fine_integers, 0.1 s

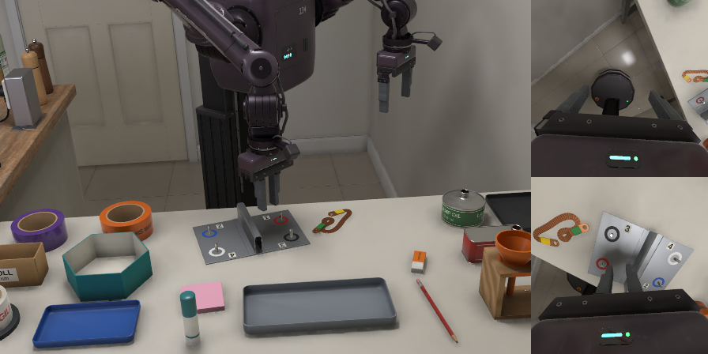R 344 -438 71, 0 0 -100, -23 -97 0, 23. L 442 -42 188, 0 0 -100, 0 -100 0, 110. Camera 1049 -1385 723, -53 72 -45, 81 58 -5
34434,-43810,7133,31207,-3601,3,2285,44227,-4151,18782,-31414,-1,-15,11000

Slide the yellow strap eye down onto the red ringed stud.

36022,-41144,6812,31403,1186,-18,2285,44259,-4175,18789,-31427,2,-28,11000
